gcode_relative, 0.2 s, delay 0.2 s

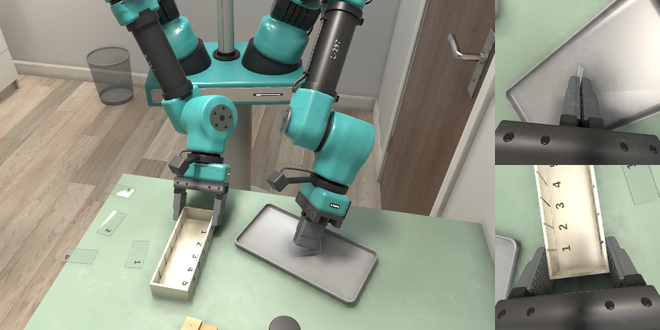R 698 -53 26, 62 -15 -77, -24 -97 -1, 64. L 766 144 32, 42 -34 -84, -91 -17 -38, 1. Camera 1262 19 625, -76 3 -64, 4 100 0

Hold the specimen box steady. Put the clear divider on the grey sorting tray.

T1 G91 G1 X0.0 Y-0.1 Z0.0 A0.0 B0.0 C0.0 S77.7
T2 G91 G1 X0.0 Y-0.1 Z0.0 A0.0 B0.0 C0.0 S13.0
